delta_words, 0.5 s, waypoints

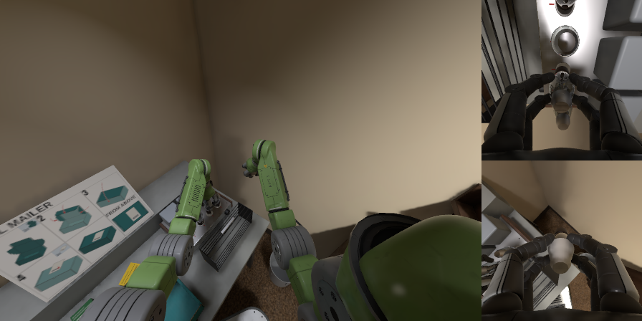R 62 584 566, -9 89 46, 99 2 16, 17, tips 19 -17 145, 18 16 145, -18 16 145, -18 -18 145. L -168 714 462, 0 100 0, -82 0 58, 19, tips 18 18 145, 18 -18 145, -18 -17 146, -18 16 146. Base. Camera 875, 0 67 74, 100 0 0

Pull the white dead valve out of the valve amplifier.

R left 1 down 1 close 15t499523488i502466481m502466481r502536480 L left 2 near 1 close 15t498480491i504527487m504525488r504477490 B500500500
